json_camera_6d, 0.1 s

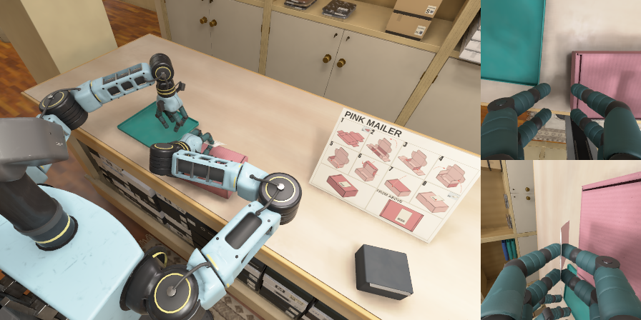R -112 -58 858, 37 -25 90, -24 91 35, 0, tips 19 -6 130, 19 6 130, -19 5 130, -19 -6 130. L -242 -132 953, -2 66 75, 89 35 -28, 23, tips 18 20 131, 19 -20 131, -19 -20 131, -19 21 131. Base. Camera 1701, 2 -66 -75
{"right": {"position": [-0.112, -0.058, 0.858], "rotation": [0.898, 0.344, -0.275, -0.239, 0.905, 0.351], "gripper": 0.000, "thumb": [0.019, -0.006, 0.130], "index": [0.019, 0.006, 0.130], "middle": [-0.019, 0.005, 0.130], "ring": [-0.019, -0.006, 0.130]}, "left": {"position": [-0.242, -0.132, 0.953], "rotation": [0.449, -0.664, 0.598, 0.893, 0.352, -0.280], "gripper": 0.023, "thumb": [0.018, 0.020, 0.131], "index": [0.019, -0.020, 0.131], "middle": [-0.019, -0.020, 0.131], "ring": [-0.019, 0.021, 0.131]}, "base": [0.000, 0.000, 0.000]}

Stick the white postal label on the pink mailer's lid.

{"right": {"position": [-0.113, -0.050, 0.867], "rotation": [0.898, 0.343, -0.276, -0.238, 0.906, 0.351], "gripper": 0.000, "thumb": [0.019, 0.005, 0.125], "index": [0.019, -0.009, 0.123], "middle": [-0.019, -0.009, 0.122], "ring": [-0.019, 0.012, 0.120]}, "left": {"position": [-0.242, -0.132, 0.953], "rotation": [0.449, -0.664, 0.598, 0.893, 0.351, -0.281], "gripper": 0.024, "thumb": [0.018, 0.020, 0.131], "index": [0.019, -0.020, 0.131], "middle": [-0.019, -0.020, 0.131], "ring": [-0.019, 0.020, 0.131]}, "base": [0.000, 0.000, 0.000]}
